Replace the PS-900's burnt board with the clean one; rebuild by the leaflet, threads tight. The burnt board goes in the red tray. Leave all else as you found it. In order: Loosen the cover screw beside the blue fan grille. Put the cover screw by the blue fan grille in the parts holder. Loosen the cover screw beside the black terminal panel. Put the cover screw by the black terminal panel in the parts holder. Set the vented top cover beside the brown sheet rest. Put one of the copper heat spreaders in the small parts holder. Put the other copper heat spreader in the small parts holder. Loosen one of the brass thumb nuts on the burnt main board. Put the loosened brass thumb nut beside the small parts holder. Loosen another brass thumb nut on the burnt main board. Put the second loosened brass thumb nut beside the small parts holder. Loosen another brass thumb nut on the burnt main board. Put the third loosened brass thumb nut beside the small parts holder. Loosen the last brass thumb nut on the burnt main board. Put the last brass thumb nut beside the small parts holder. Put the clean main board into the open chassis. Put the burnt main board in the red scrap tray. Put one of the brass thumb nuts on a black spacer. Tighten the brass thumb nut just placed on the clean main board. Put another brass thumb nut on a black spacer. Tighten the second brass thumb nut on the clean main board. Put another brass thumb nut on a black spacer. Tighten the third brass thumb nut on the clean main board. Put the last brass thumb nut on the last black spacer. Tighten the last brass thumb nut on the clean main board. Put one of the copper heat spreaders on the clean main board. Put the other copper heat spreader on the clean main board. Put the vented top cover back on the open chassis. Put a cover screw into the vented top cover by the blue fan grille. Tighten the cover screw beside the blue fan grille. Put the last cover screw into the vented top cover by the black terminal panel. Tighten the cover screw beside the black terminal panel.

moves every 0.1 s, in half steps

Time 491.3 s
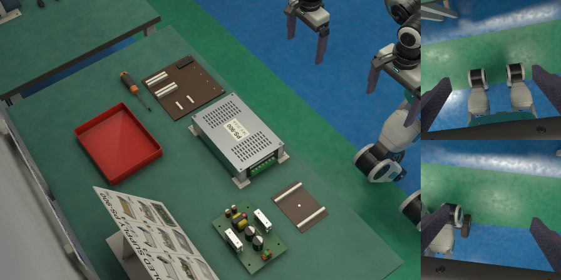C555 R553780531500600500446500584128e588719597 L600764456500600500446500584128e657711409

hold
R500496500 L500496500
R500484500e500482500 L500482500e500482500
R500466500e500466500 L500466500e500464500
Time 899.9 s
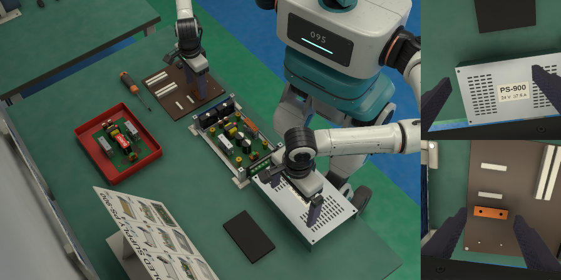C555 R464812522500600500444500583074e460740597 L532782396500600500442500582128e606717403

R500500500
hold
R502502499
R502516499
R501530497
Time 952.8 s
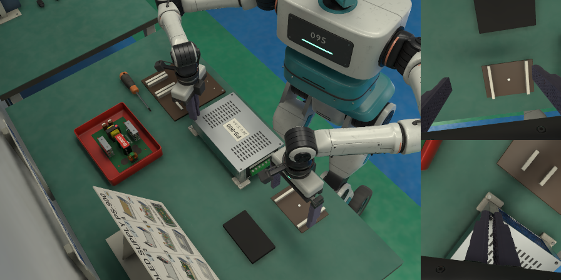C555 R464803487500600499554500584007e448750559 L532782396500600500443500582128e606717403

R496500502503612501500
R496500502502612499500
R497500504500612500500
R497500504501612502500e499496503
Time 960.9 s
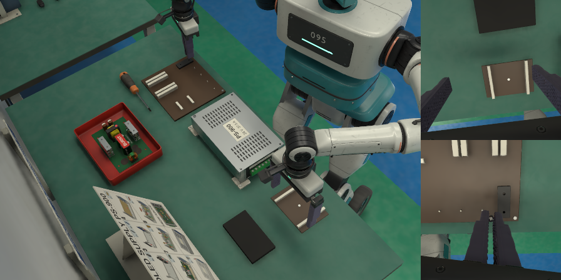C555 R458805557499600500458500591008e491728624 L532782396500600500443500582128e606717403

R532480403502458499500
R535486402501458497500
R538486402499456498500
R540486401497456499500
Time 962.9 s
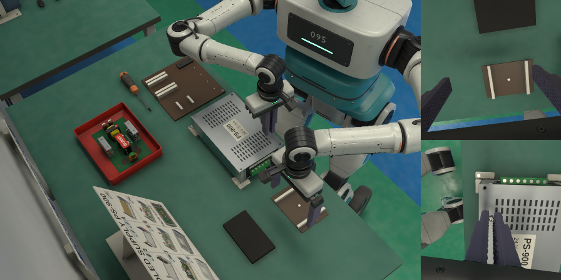C555 R521797464500600501412500453008e462741509 L532782396500600500443500582128e606716403

R549500455499476498500
R537502468499484498500
R521502483497490499500
R506502495
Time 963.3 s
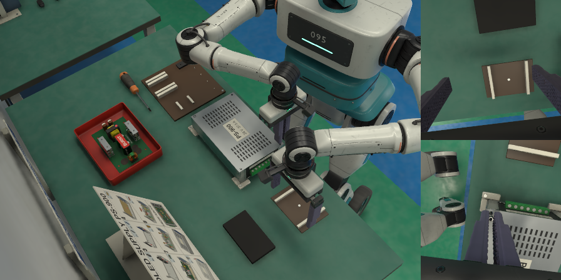C555 R529797457500600500419500441008e469741501 L532782396500600500443500582128e606716403

R500500500500500500500
R500500500
hold
hold
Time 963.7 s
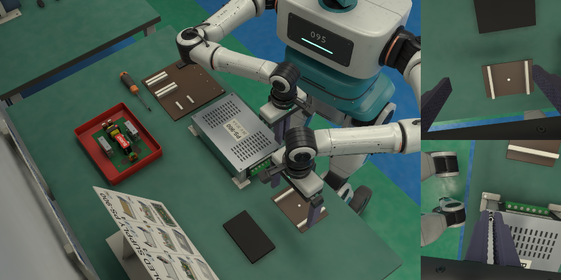C555 R529797457500600500420500441008e469741501 L532782396500600500443500582128e606716403

R498506501
R498510501
R498512501
R500512500
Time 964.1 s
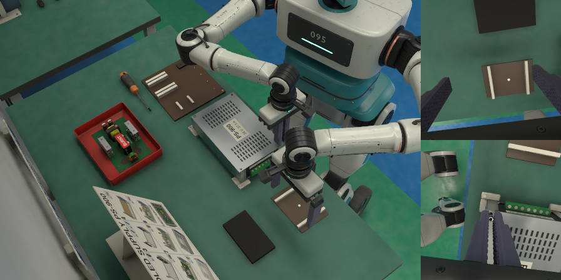C555 R529799457500600500419500441008e469742501 L532782396500600500443500582128e606716403

R500510500
R500510500
R500510500
R500510500
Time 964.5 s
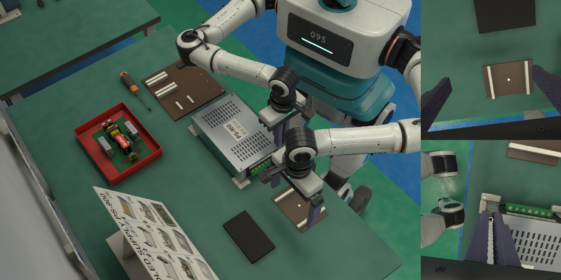C555 R529801457500600500419500441008e469743501 L532782396500600500443500582128e606716403

R500506500
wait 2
R499504498
R497502499
R498502496
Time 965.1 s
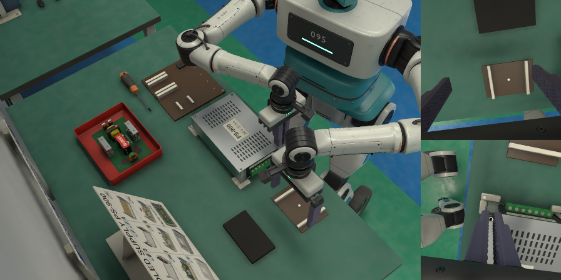C555 R529801457500600500420500441008e469743501 L532782396500600500443500582128e606716403

R501502497
hold
R502502499
R503502501
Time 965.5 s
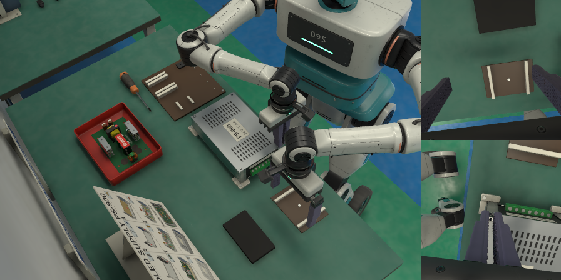C555 R529801457500600500419500441008e469743501 L532782396500600500443500582128e606716403

R502502504
R500502504
R497500504
R496500502
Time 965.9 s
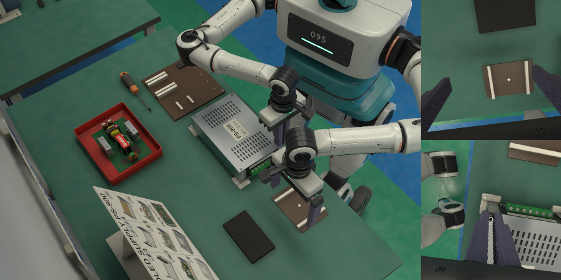C555 R529801457500600500419500441008e469743501 L532782396500600500443500582128e606716403

R496500500
R495500498
R496500497
R497500495
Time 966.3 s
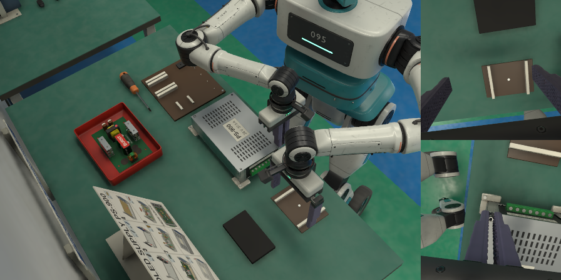C555 R529801457501600501420501441008e469743501 L532782396500600500443500582128e606716403

R500500496
hold
R502500499
R503500501
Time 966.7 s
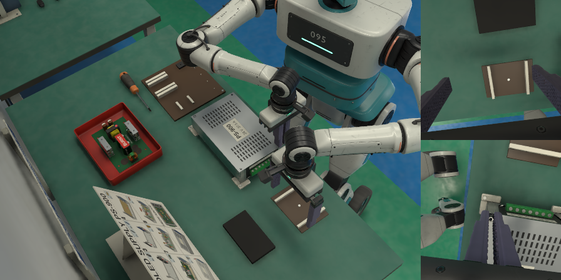C555 R529801457500600500419500441008e469743501 L532782396500600500443500582128e606716403

R502500504
R500500504
R496500504
R495500503
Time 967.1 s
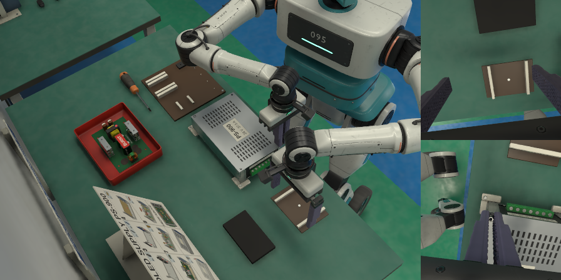C555 R529801457501600499420500441008e469743501 L532782395500600500443500582128e606716403

R493500499
R492500497
R494500496
R496500497
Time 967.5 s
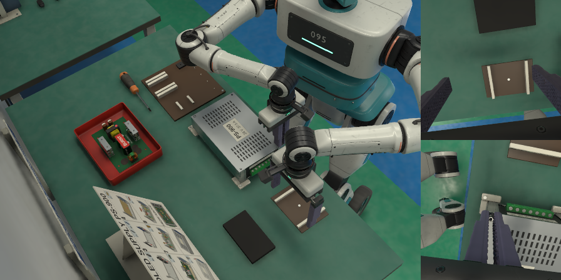C555 R529801457501600501420501440008e469743502 L532782396500600500443500582128e606716403

R499500498
R499502498
R499504498
hold
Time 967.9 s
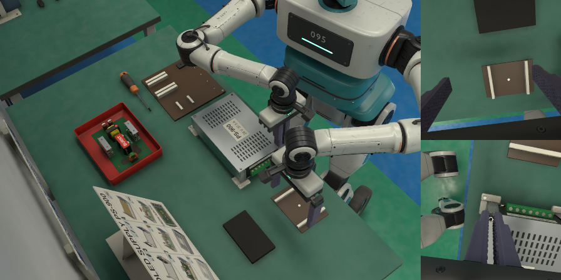C555 R529802457500600500420500441008e469743501 L532782396500600500443500582128e606716403

hold
hold
R498504501
R498508501500508500500
R500506500500548500500
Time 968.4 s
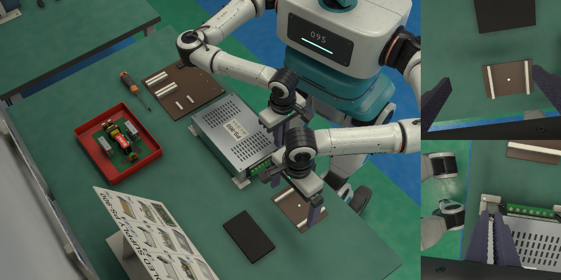C555 R529803457500600500418500443008e469744501 L532782396500600500443500582128e606716403

R500502500500592500500
R500502500500612500500
R500502500500616500500
R500502500500616500500
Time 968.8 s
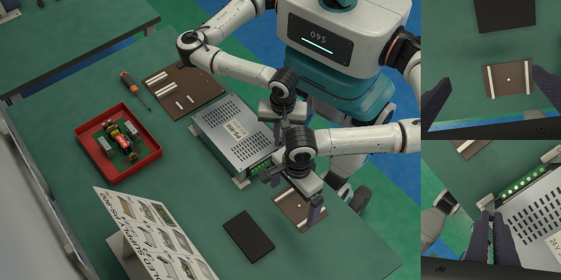C555 R529803457500600500404500527008e469744501 L532782396500600500443500582128e606716403

R502502499500616500500
R502502499500616500500
R502502499500616500500
R502500499500616500500
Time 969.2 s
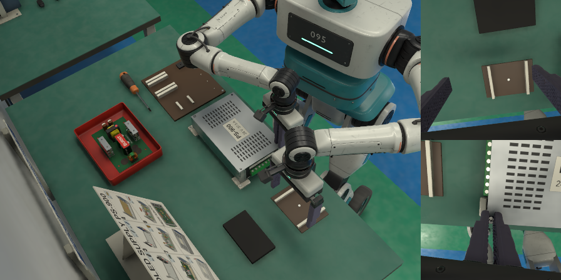C555 R529803457500600500459500591008e469745501 L532782396500600500443500582128e606716403

R502500499500616500500
R501500497500616500500
R501500497499616498500
R501500497499616498500
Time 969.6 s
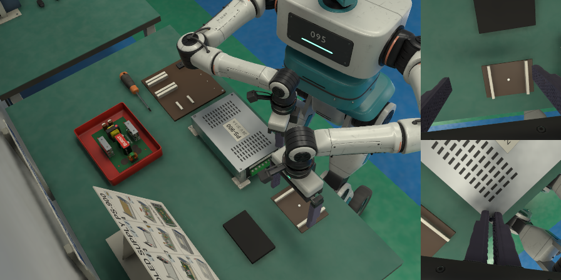C555 R529803457500600500534500594008e469746501 L532782396500600500443500582128e606716403

R501500497500616500500
R500500496500616500500
R500500496498616501500
R500500496498616501500
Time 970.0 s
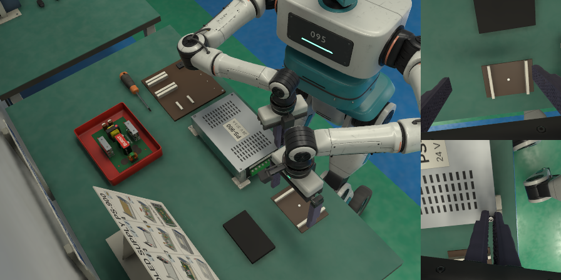C555 R529803457500600501594500535008e470747501 L532782396500600500443500582128e606716403

R500500496498616501500
R498500496498618501500
R498500496498616501500e495482503
R498498496500616500500e497472499
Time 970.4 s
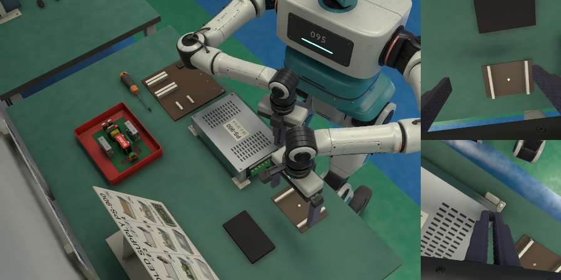C555 R529803457500600500587500450008e469746501 L532782396500600500443500582128e606716403

R498498496500616500500
R498498496498616501500
R497498499499618503500
R497498499499618503500
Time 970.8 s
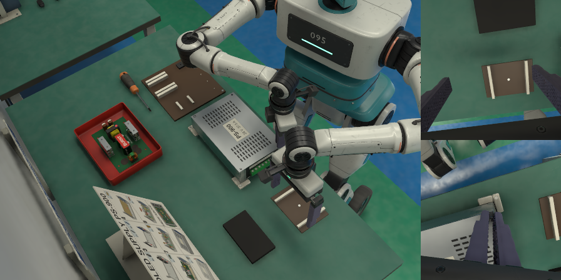C555 R529803457500600500506500400008e469745501 L532782396500600500443500582128e606717403

R497498499500600500510
R497498499500518500507
R497498499498430501500
R497498499498388501500
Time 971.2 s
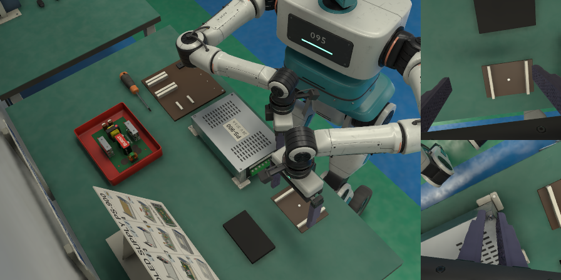C555 R529803457500600500501500400018e469745501 L532782396500600500443500582128e606717403

R500500500501380502500
R500500500501380502500
R500500500500380500500
R500500500500380500500
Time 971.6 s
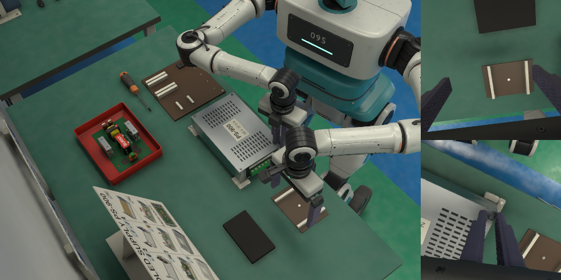C555 R529803457500600500585500448015e469744501 L532782396500600500443500582128e606717403

R500500500500380500500
R502500499500382500500
R500500500500382500500
R500500500500380500500
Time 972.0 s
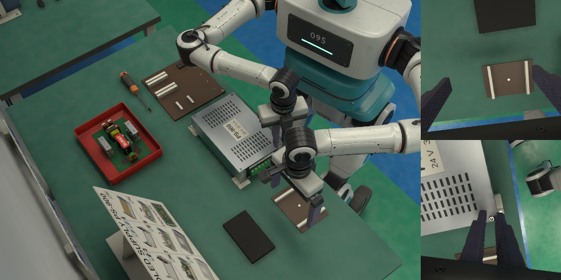C555 R529803457500600500594500534015e469743501 L532782396500600500443500582128e606717403

R500500500500380500500
R502500499500382500500
R502500499502382499500
R500500500502380499500
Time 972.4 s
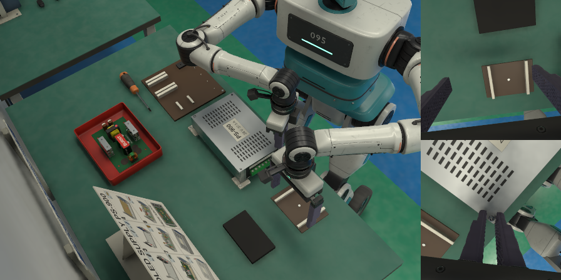C555 R529803457500600500542500591015e469743501 L532782396500600500443500582128e606717403

R500500500500380500500
R500500500500382500500
R500500500500382500500
R500500500500380500500
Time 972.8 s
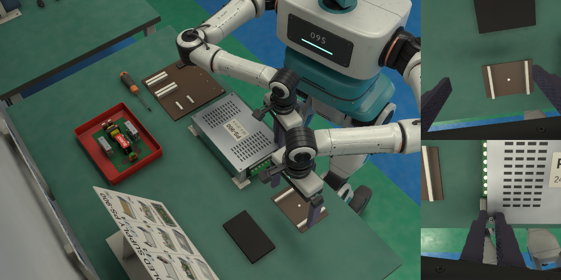C555 R529803457500600500445500584015e469742501 L532782396500600500443500582128e606717403

R500500500500380500500
R500500500500382500500
R500500500500382500500
R500500500500380500500
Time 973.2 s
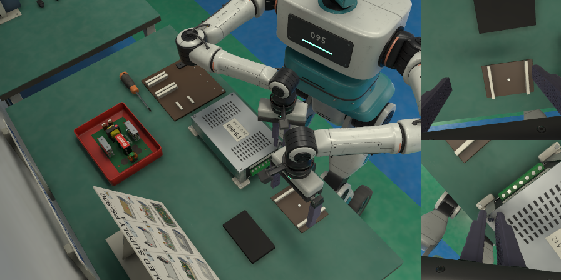C555 R529803457500600500400500509015e469742501 L532782396500600500443500582128e606717403

R500500500500380500500
R500500500500382500500
R500500500500390500485
R500500500500430500500
